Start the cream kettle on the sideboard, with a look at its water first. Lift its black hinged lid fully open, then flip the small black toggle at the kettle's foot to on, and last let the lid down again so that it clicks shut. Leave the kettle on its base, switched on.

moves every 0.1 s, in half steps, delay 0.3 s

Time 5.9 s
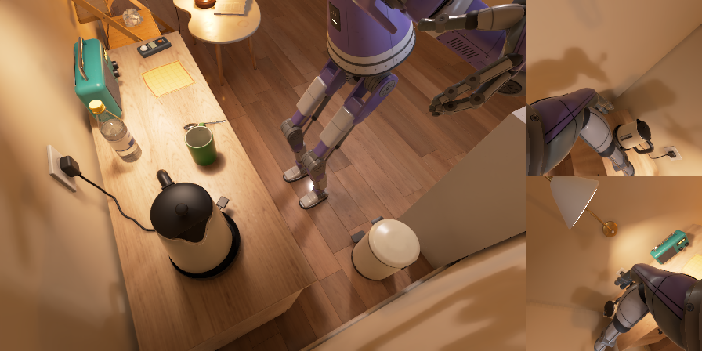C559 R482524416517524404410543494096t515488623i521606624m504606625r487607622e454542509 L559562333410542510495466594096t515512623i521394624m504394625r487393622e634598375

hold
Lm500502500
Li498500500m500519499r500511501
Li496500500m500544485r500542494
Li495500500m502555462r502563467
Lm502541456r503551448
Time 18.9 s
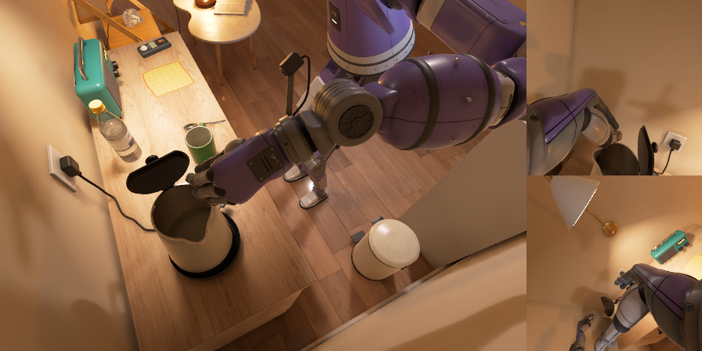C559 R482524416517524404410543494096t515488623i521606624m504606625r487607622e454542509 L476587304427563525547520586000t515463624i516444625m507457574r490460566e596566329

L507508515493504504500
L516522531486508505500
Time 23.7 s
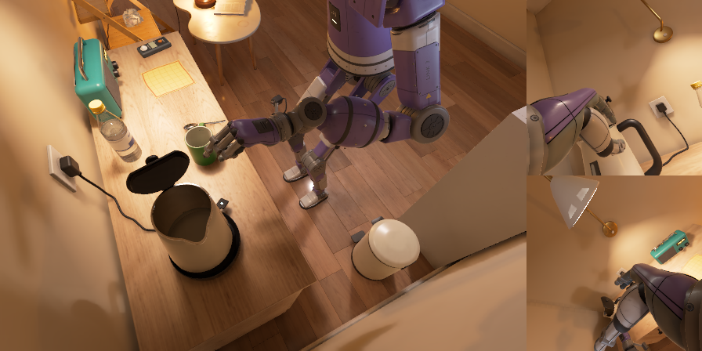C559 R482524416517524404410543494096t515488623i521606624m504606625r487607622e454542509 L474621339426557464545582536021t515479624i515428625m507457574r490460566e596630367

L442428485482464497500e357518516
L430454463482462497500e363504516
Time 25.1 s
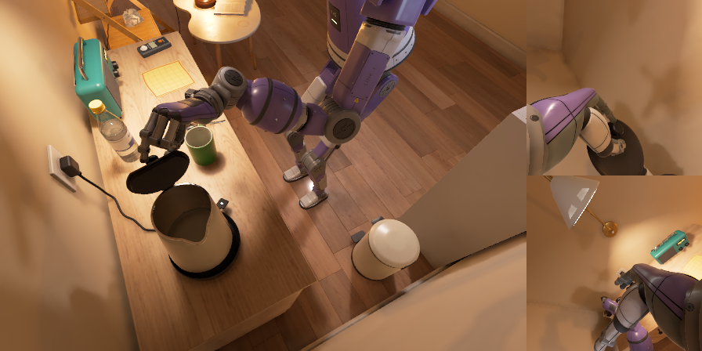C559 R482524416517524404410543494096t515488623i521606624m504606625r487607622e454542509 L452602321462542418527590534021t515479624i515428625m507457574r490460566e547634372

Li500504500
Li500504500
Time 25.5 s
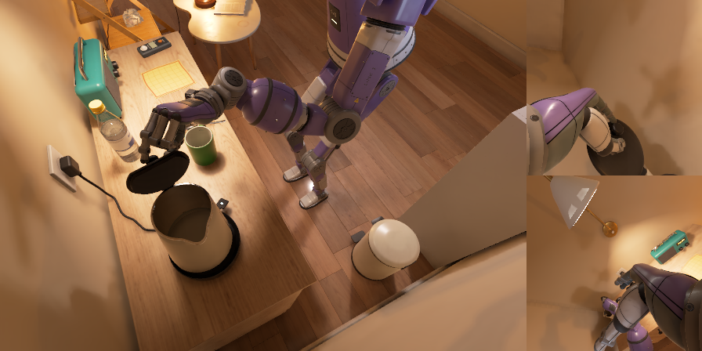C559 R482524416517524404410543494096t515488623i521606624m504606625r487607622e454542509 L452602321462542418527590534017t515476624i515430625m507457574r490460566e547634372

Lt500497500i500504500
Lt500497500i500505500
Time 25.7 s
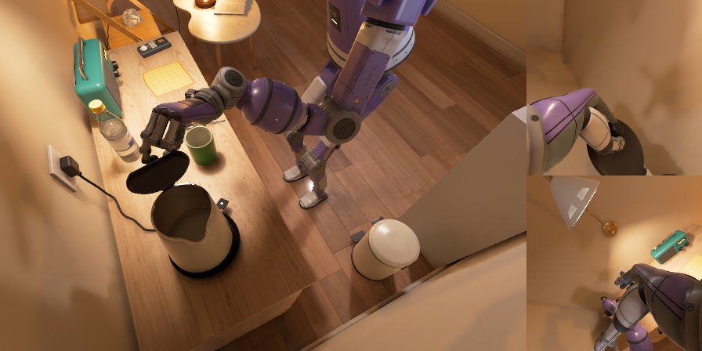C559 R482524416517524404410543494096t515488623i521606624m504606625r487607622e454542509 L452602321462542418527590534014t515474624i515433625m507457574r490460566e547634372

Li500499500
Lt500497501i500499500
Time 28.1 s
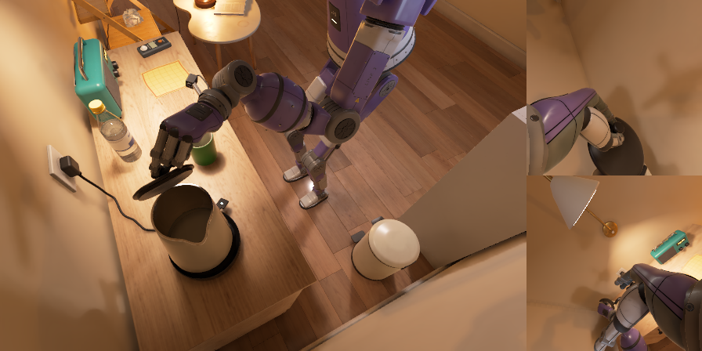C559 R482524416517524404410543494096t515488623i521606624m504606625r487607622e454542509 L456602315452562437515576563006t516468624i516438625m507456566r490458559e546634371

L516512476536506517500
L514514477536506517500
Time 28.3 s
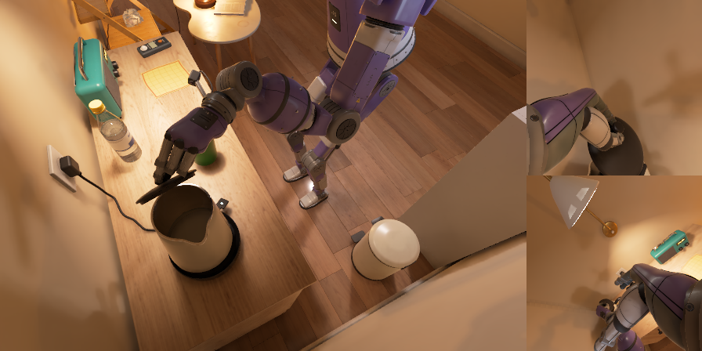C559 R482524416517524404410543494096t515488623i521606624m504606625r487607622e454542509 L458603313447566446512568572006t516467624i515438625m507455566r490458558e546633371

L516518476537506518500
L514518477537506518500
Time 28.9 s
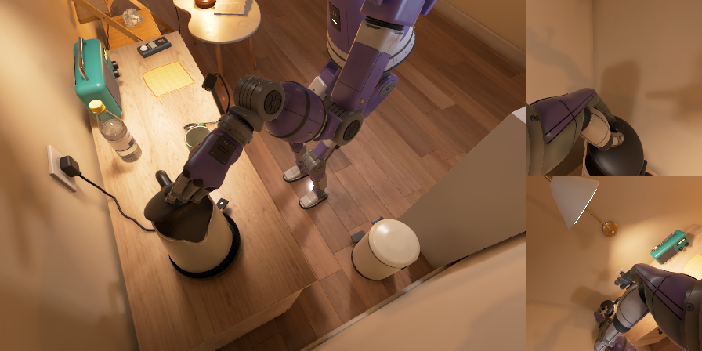C559 R482524416517524404410543494096t515488623i521606624m504606625r487607622e454542509 L461608307431569478507537593006t517467624i515438625m507455566r490458558e547633370

L510528484534508521500i501504499
L507526486530506519500t498493498i501505499r500499500
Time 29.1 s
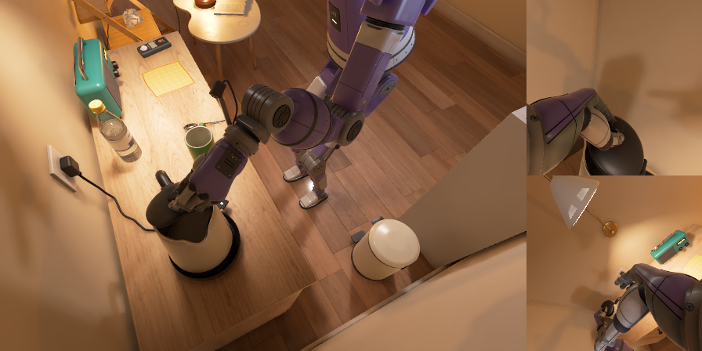C559 R482524416517524404410543494096t515488623i521606624m504606625r487607622e454542509 L462610305426566488508526596006t517467624i515438625m507455566r490458558e548633369

L506524489527504516500t498492498i501506499m500500499r500499499e513502497
L505518493522504513500t497491497i501507498m500500498r500499498
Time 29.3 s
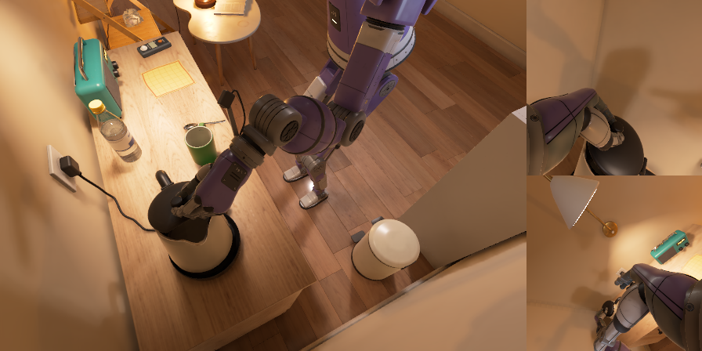C559 R482524416517524404410543494096t515488623i521606624m504606625r487607622e454542509 L463613304422562498509514599005t517467624i515438625m507455566r490458558e549633369

L503514495514502509500t497490497i501509498
L502508496507500505500t498489496i502510497m500500498
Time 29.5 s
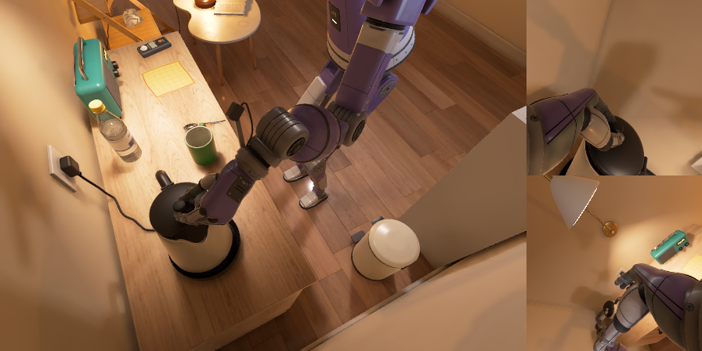C559 R482524416517524404410543494096t515488623i521606624m504606625r487607622e454542509 L464615303417556506511504599005t517467624i516438625m507455566r490458558e550634369

hold
Lt497488496
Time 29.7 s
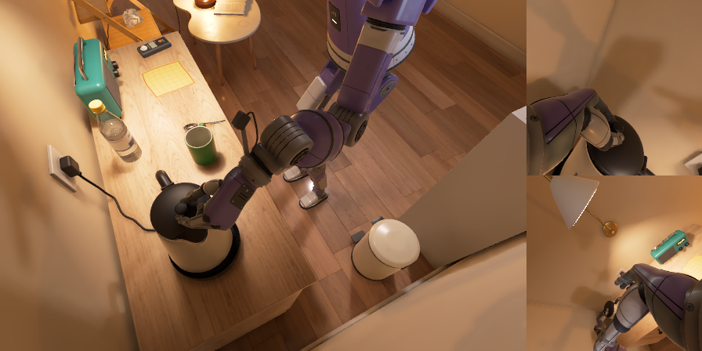C559 R482524416517524404410543494096t515488623i521606624m504606625r487607622e454542509 L464617303415551512512497599005t517467624i516439625m507455564r490457557e551634368

hold
hold
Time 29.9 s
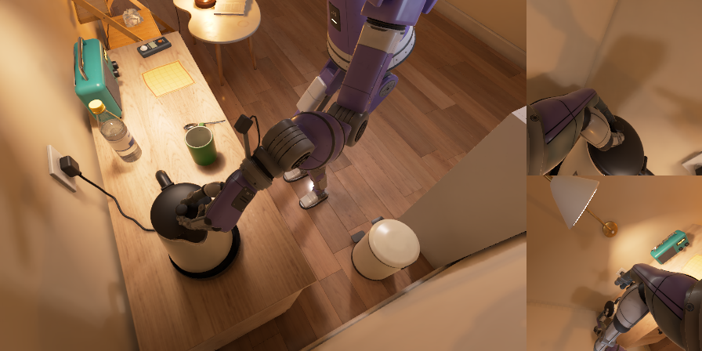C559 R482524416517524404410543494096t515488623i521606624m504606625r487607622e454542509 L464617303414550512512496599005t517467624i516440625m507455563r490457556e551634369

Lt498494499i500505499
Lt501500500i500501500
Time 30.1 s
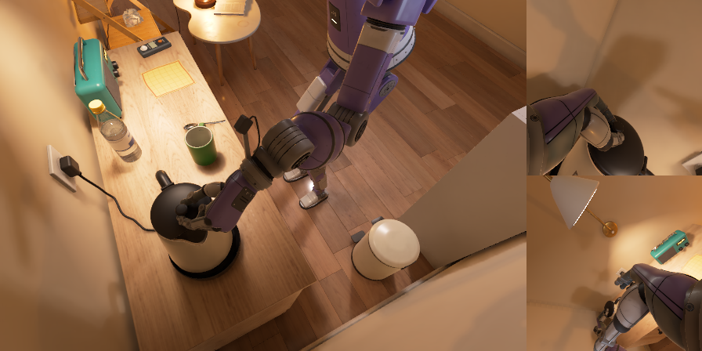C559 R482524416517524404410543494096t515488623i521606624m504606625r487607622e454542509 L464617303414550512512496599005t517467624i516440625m507455563r490457556e551634369

Lt500501500i500499500
Lt500502500i500498500
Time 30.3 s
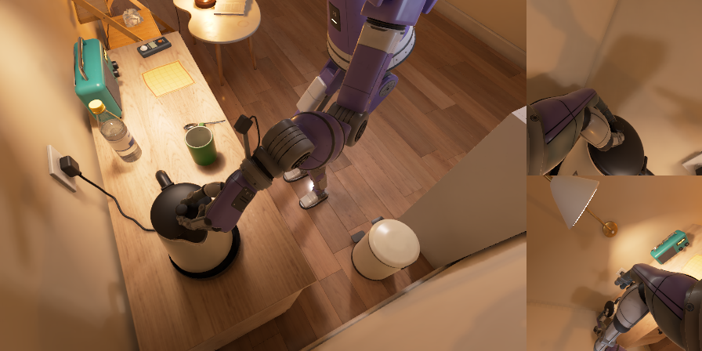C559 R482524416517524404410543494096t515488623i521606624m504606625r487607622e454542509 L464617303414550512512496599005t517467624i516440625m507455563r490457556e551634369

Lt500501500i500497500
Lt500502499i500496500
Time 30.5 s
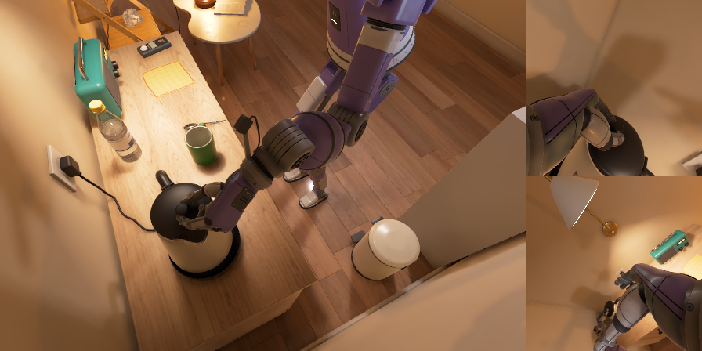C559 R482524416517524404410543494096t515488623i521606624m504606625r487607622e454542509 L464617303414550512512496599006t517468624i516440625m507455563r490457556e551634369

Lt499508499i500490500m500501504r500501504
Lt497510500i499488501m500502507r500501505
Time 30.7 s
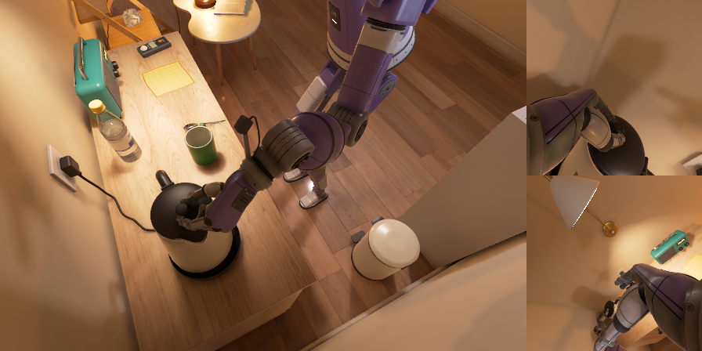C559 R482524416517524404410543494096t515488623i521606624m504606625r487607622e454542509 L464617303414550512512496599008t518470624i516439625m507455563r490457556e551634369

Lt498508500i499492500m499501509r500501505
Lt498502500i499498500r500501505
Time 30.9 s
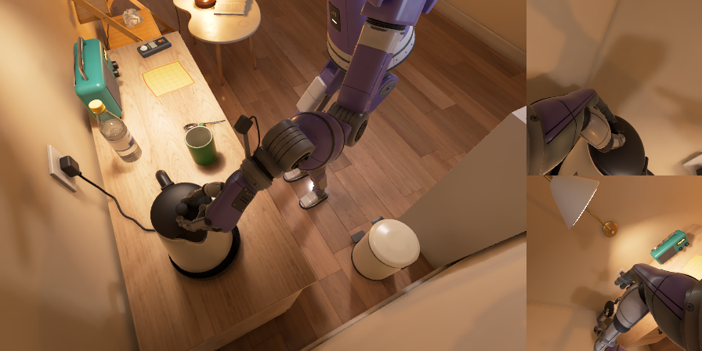C559 R482524416517524404410543494096t515488623i521606624m504606625r487607622e454542509 L464617303414550512512496599010t518471624i516436625m507455563r490457556e551634369

L506498500t499505500i500496500m500499504r500501505
L513492499t499510500i500491500
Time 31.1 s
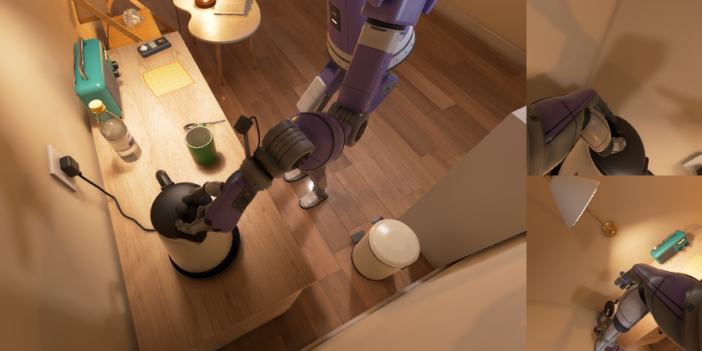C559 R482524416517524404410543494096t515488623i521606624m504606625r487607622e454542509 L464617303414550512512496599020t516478624i516428625m507457568r490458560e551634369

L530480498t500516500i500486500m500500502
L553468497t500517500i500483500
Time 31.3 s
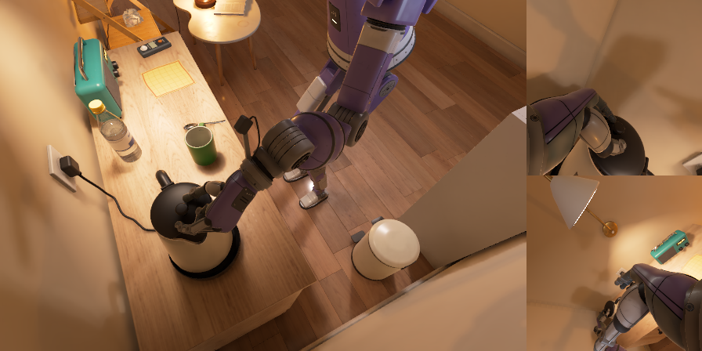C559 R482524416517524404410543494096t515488623i521606624m504606625r487607622e454542509 L464617303414550512512496599022t515479624i515427625m506457572r490459563e551634369

L570458498t500517500i500482500
L577452500t500513501i500487500
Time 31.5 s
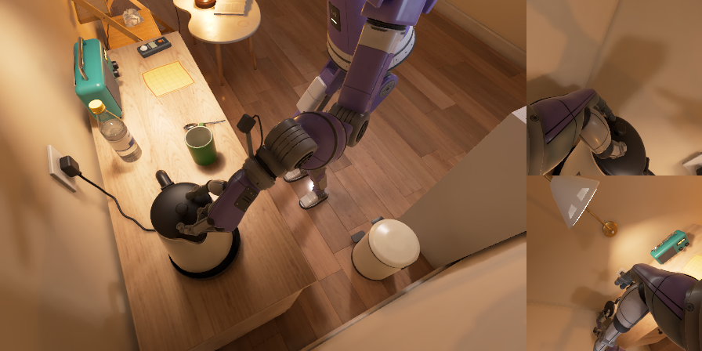C559 R482524416517524404410543494096t515488623i521606624m504606625r487607622e454542509 L466616303414550512512496599032t515485624i515421625m507456573r490459566e552634368

L581446504t500513499i500489499
L582446508i500493499
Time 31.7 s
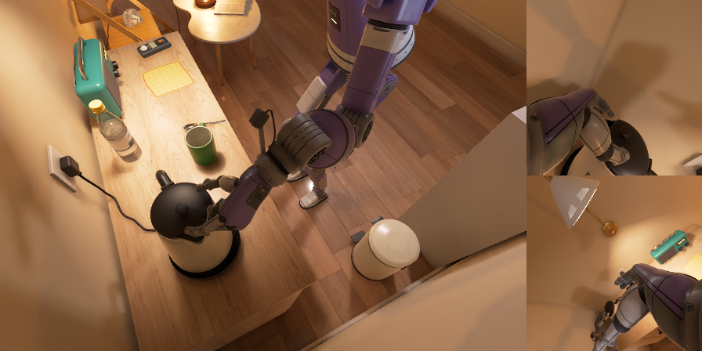C559 R482524416517524404410543494096t515488623i521606624m504606625r487607622e454542509 L472613302414550512511496599048t515496624i515409625m506457574r490459566e554634367

L576448511
L563456509
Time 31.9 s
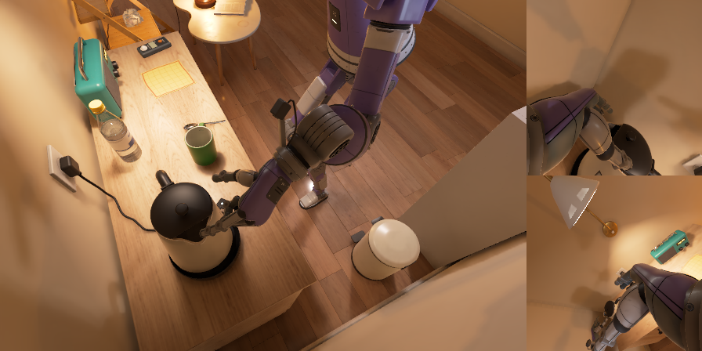C559 R482524416517524404410543494096t515488623i521606624m504606625r487607622e454542509 L480608302414550512511496599062t515506624i515400625m506457574r490459566e559634366

L546468507i500499500
L531480505
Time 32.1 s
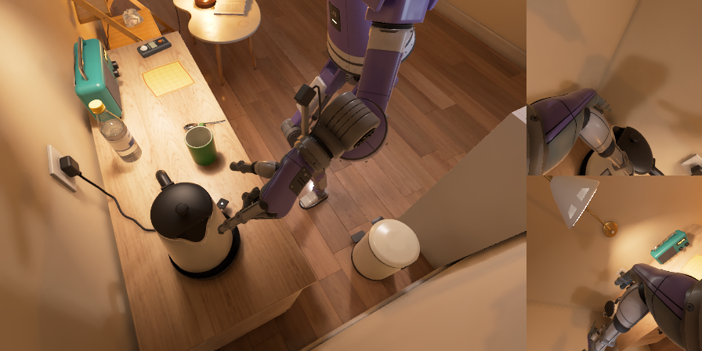C559 R482524416517524404410543494096t515488623i521606624m504606625r487607622e454542509 L489602303414550511511496599070t515511623i515396624m506457574r490459566e563633364

L517488504
hold
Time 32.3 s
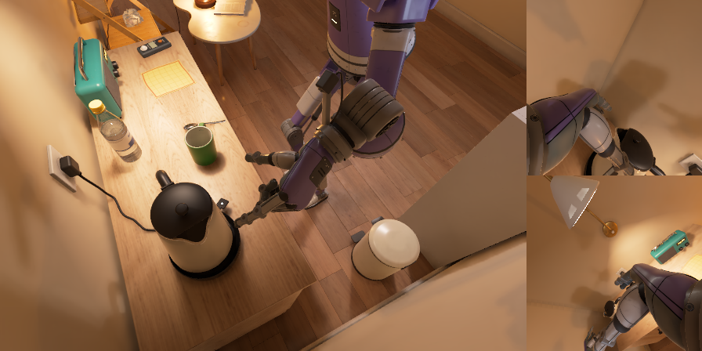C559 R482524416517524404410543494096t515488623i521606624m504606625r487607622e454542509 L495598304414550512511496599071t515512623i515395623m506457574r490459566e566632362

hold
hold
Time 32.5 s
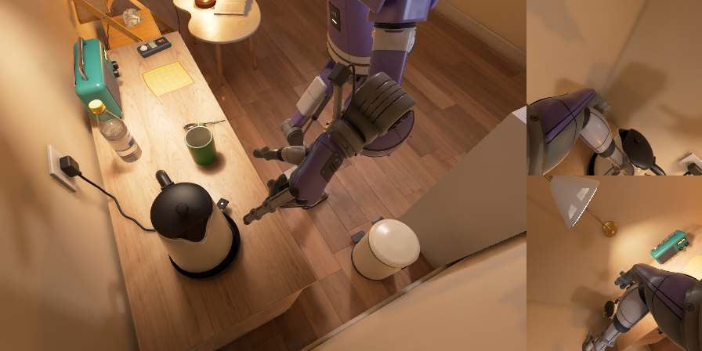C559 R482524416517524404410543494096t515488623i521606624m504606625r487607622e454542509 L497596305414550512511496599071t515512623i515394624m506457574r490459566e567632361

hold
hold
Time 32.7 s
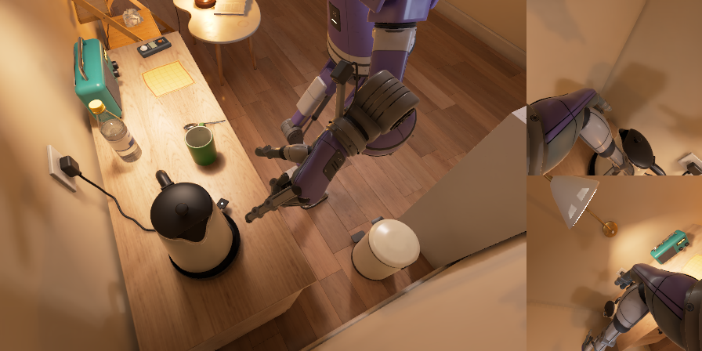C559 R482524416517524404410543494096t515488623i521606624m504606625r487607622e454542509 L498596305414550512512496599071t515512623i515394624m506457574r490459566e568632361

hold
hold
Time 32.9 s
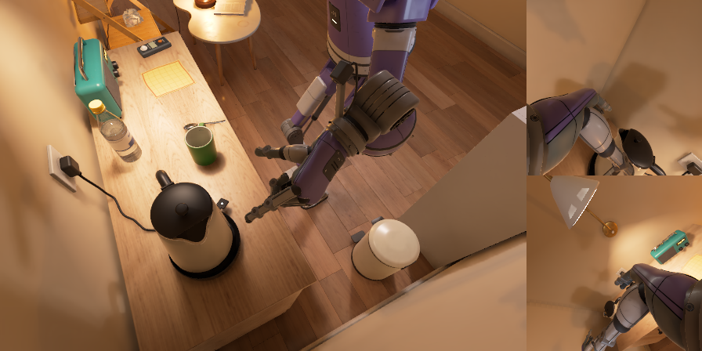C559 R482524416517524404410543494096t515488623i521606624m504606625r487607622e454542509 L498596305414550512512496599071t515512623i515394624m506457574r490459566e568632361

hold
hold
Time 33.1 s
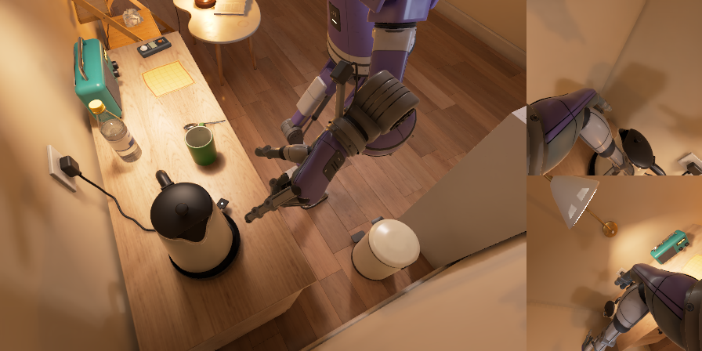C559 R482524416517524404410543494096t515488623i521606624m504606625r487607622e454542509 L498596305414550512512496599071t515512623i515394624m506457574r490459566e568632361

hold
hold
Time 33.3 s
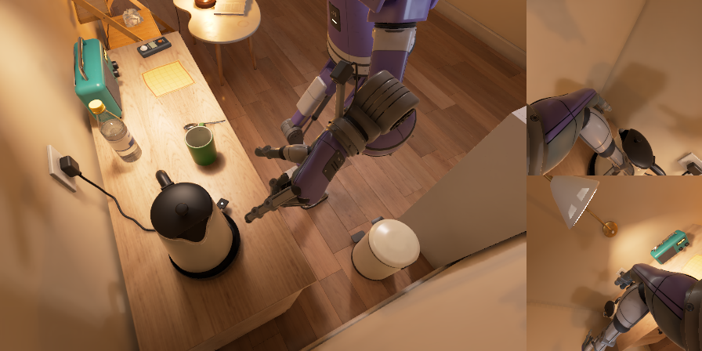C559 R482524416517524404410543494096t515488623i521606624m504606625r487607622e454542509 L498596305414550512512496599071t515512623i515394624m506457574r490459566e568632361

hold
hold
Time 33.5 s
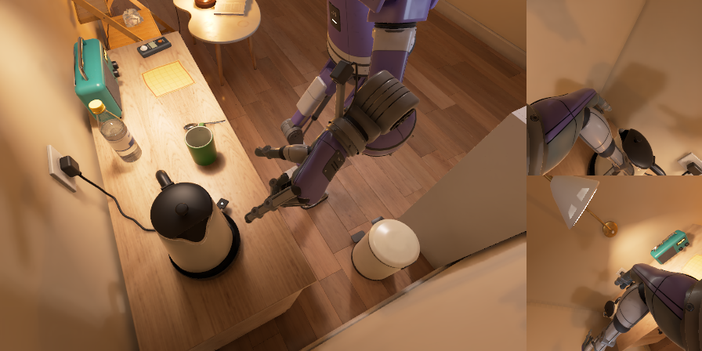C559 R482524416517524404410543494096t515488623i521606624m504606625r487607622e454542509 L498596305414550512512496599071t515512623i515394624m506457574r490459566e568632361

hold
hold
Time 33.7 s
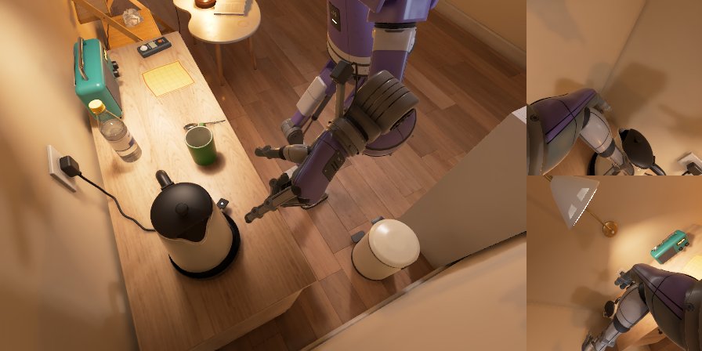C559 R482524416517524404410543494096t515488623i521606624m504606625r487607622e454542509 L498596305414550512512496599071t515512623i515394624m506457574r490459566e568632361

hold
hold
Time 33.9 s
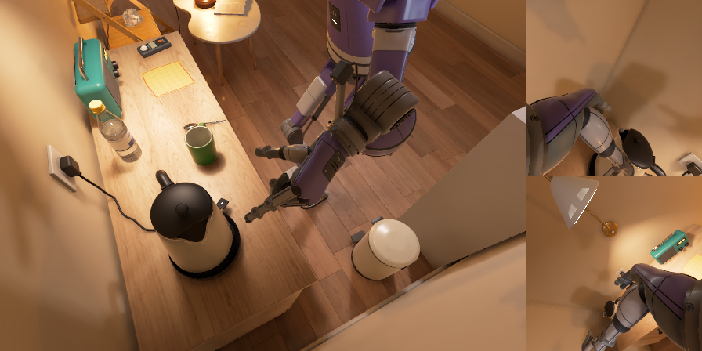C559 R482524416517524404410543494096t515488623i521606624m504606625r487607622e454542509 L498596305414550512512496599071t515512623i515394624m506457574r490459566e568632361

done
